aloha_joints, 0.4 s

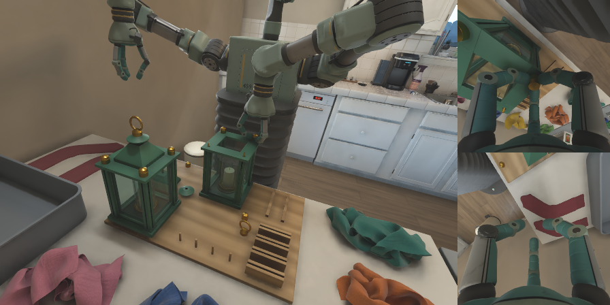R joints 144 66 -123 115 -107 122 -121, 370 -371 360, 0 0 -100, 55 -83 0, 34, tips 0 -25 146, 22 13 146, -22 13 146. L joints 119 18 -114 136 -100 72 -112, 309 59 211, 0 0 -100, -93 37 0, 16, tips 0 17 131, 13 -7 132, -14 -7 132. Torso joints 392. Base. Camera 963 186 530, -83 -27 -50, -36 93 9
[2.072, 0.312, -1.982, 2.373, -1.744, 1.264, -1.955, 0.11, 0.000, 0.017, 0.131, 0.013, -0.007, 0.132, -0.014, -0.007, 0.132, 2.521, 1.159, -2.139, 2.007, -1.862, 2.132, -2.115, 0.24, 0.000, -0.025, 0.146, 0.022, 0.013, 0.146, -0.022, 0.013, 0.146, 0.392, 0.000, 0.000, 0.000]

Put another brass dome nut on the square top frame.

[2.111, 0.298, -2.027, 2.374, -1.711, 1.198, -2.812, 0.01, 0.000, 0.013, 0.130, 0.007, -0.003, 0.128, -0.007, -0.004, 0.128, 2.521, 1.159, -2.138, 2.008, -1.861, 2.133, -2.114, 0.24, 0.000, -0.025, 0.146, 0.022, 0.013, 0.146, -0.022, 0.013, 0.146, 0.392, 0.000, 0.000, 0.000]
